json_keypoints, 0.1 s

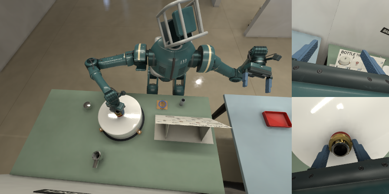R 379 -352 890, 1 -1 -100, 33 94 0, 58. L 324 402 1159, 95 -19 -24, -16 -97 16, 110. Base. Camera 723 -114 1736, -48 -6 -87, -6 100 -3
{"right": {"points": [377.7, -351.0, 1010.4, 365.8, -388.7, 890.5, 391.9, -314.7, 890.3]}, "left": {"points": [209.3, 425.4, 1187.5, 313.5, 339.1, 1169.7, 333.8, 465.8, 1148.6]}, "base": [0.0, 0.0, 0.000]}

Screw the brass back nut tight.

{"right": {"points": [378.0, -352.7, 1010.4, 353.5, -375.3, 890.1, 405.2, -330.0, 890.7]}, "left": {"points": [209.3, 425.0, 1187.7, 313.5, 338.7, 1169.8, 333.7, 465.4, 1148.8]}, "base": [-0.2, 0.0, 0.000]}
